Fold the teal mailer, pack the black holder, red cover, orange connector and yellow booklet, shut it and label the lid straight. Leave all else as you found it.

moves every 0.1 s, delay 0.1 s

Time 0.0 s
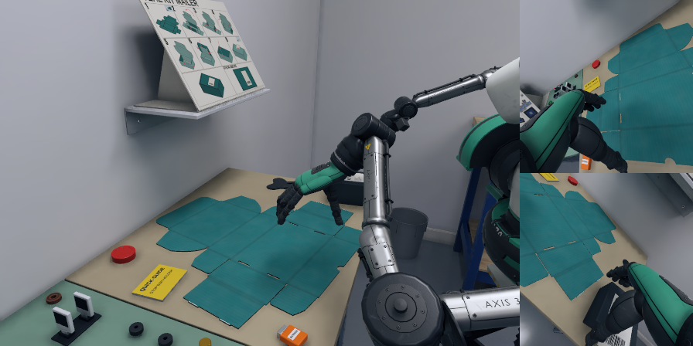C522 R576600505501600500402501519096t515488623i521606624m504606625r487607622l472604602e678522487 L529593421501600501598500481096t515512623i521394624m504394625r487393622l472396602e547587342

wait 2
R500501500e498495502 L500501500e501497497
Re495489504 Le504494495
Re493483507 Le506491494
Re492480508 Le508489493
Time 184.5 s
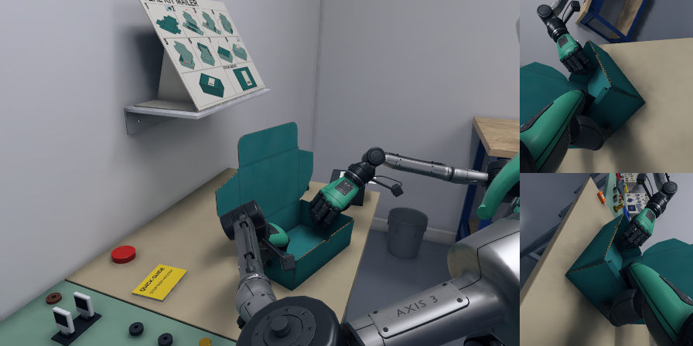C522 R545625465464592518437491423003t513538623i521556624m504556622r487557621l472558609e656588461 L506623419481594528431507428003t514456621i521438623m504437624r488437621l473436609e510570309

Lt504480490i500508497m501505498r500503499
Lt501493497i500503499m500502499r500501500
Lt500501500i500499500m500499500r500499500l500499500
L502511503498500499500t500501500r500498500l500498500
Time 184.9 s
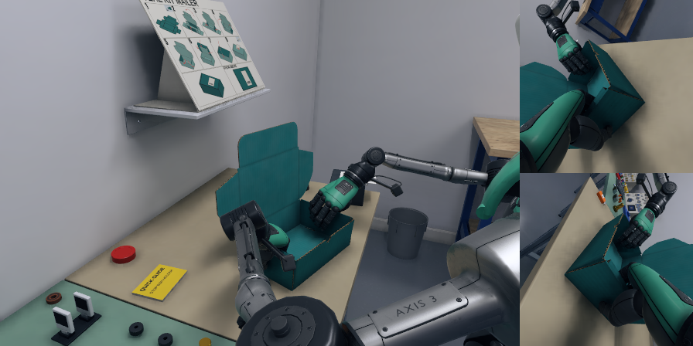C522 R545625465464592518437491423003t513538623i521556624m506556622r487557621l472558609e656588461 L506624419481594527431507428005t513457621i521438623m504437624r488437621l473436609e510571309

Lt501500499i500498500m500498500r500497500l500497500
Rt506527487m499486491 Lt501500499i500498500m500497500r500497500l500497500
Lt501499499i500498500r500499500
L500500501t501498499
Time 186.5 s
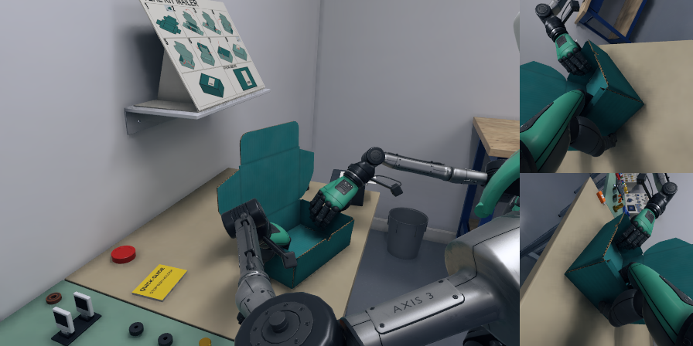C522 R545625465464592518437490423003t514538622i521556624m507556622r487556621l473557609e656588461 L507623420482595526431507428025t515472624i521432625m504433626r487433622l473431609e510571310

Rt508527488i499489496m498486492
Lm500502499
hold
Ri500488496m504490495l500499500 L499500501
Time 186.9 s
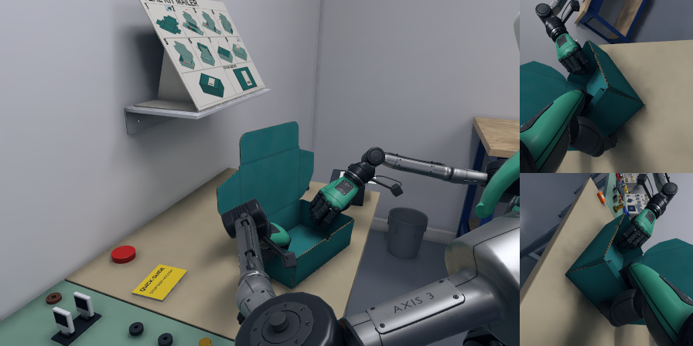C522 R545625465464592518437490423003t514537622i520556624m501555622r487556621l473557609e656588461 L507623420482595526431507428024t515473624i521434626m504434625r488433621l473431609e510571310

L501499503
Rm503489494l499499500 L502499504m500500499
Ri499489495m502487493l499498499 L502499504i501501499
L501500503
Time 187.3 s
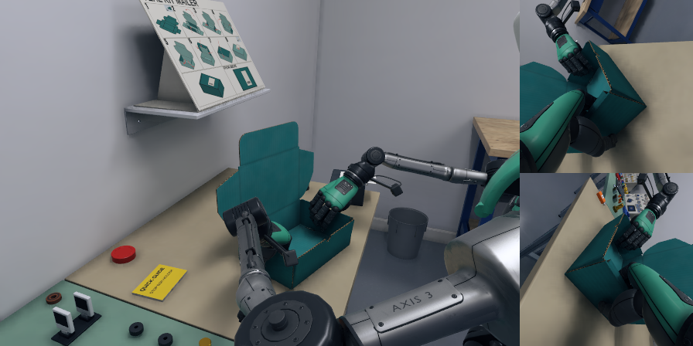C522 R545625465464592518437490423003t514538623i522556625m503556622r487556621l473557609e656588461 L507623421482595526431507428024t515473624i521434626m504434625r488433621l473431609e510571311

Lm500499500
Rm500486492 Lm500499501
hold
Li499502500
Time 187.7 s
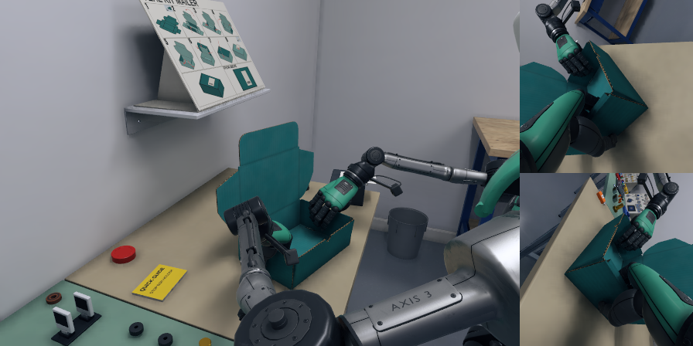C522 R545625465464592518437490423003t515538623i521556624m504556622r487556621l473557609e656588461 L508623422482595526431507428024t515473624i522434625m504433625r488433621l473431609e510571311

L499500500t500497500i499499500m500502500r500502500l500503500
L498498500503500503500i499501500m500501500r500505500l500505500
L497495501507500505500t502485496i500507498m500504498
L496494501509501507500t503474490i500514496m500507497
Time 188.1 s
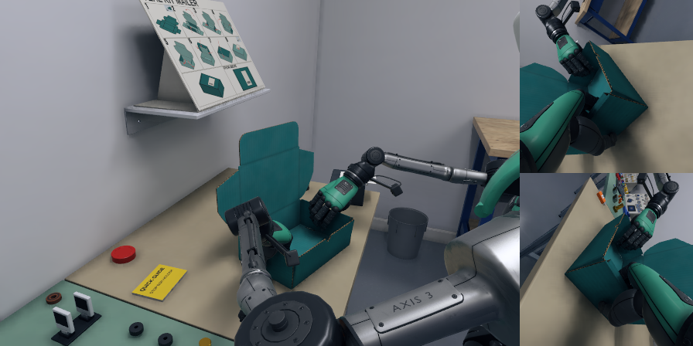C522 R545625465464592518437490423003t514538623i521556624m503556622r487556621l472557609e656588461 L507622422479593529431507428021t515470624i521433625m504434625r488436621l473435609e510571311

L496494501508501507500t504468484i499518493m500509496r500502500e501496489
L497495503508501507500t503472487i499513495m500506498e501496490
L498495505508501507500t503477489i499512496m500506498r500502500l500502500
L499498504508500507500t503479491m500507498r500505498l500502500
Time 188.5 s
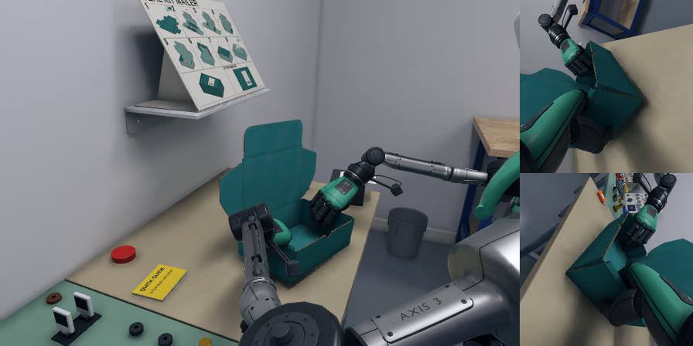C522 R545625465464592518437490423003t515537623i521556624m503555622r488555620l472556608e656588461 L505620422471587539430508429004t515459621i521441623m504439623r487438622l472436609e511569306

L498498504507500507500t503483493i500510497m500506498
L498500504507500507500t502488495i500506498m500504498
L497500504507500507500t500494498i500502500m500502500r501502499
L497501503506500505500t497498499i499500500m500501500
